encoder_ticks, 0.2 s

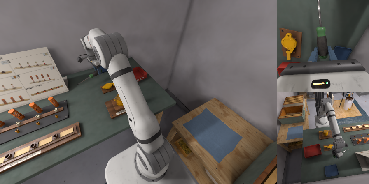R joints -4 38 73 -1 63 77, 716 44 77, 11 -1 -99, 94 31 10, 32. Torso joints 390. Camera -6 107 562, 59 -33 -73, -49 -87 0
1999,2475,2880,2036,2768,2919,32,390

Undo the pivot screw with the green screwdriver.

2000,2373,3027,2023,2637,2666,0,390
